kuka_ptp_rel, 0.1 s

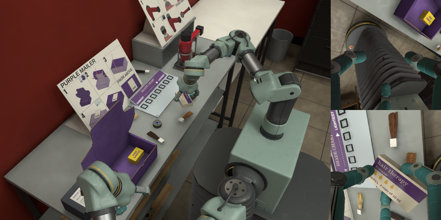R joints 101 50 -93 130 -148 127 73, 451 -277 934, 31 -28 -91, -68 60 -42, 54, tips 0 -30 147, 32 19 148, -33 18 148. L joints 79 78 -44 119 -100 127 -23, 330 321 1041, 0 -44 -90, 87 -45 22, 72, tips 0 43 146, 38 -22 147, -38 -22 147. Torso joints 276. Base. Camera 11 672 1849, 35 -62 -70, -87 -49 0

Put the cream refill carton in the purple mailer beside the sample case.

R: PTP_REL {A1 -0.24, A2 -3.54, A3 0.72, A4 -0.35, A5 0.35, A6 0.25, A7 0.86}
R: GRIP(38.6)
L: GRIP(71.3)
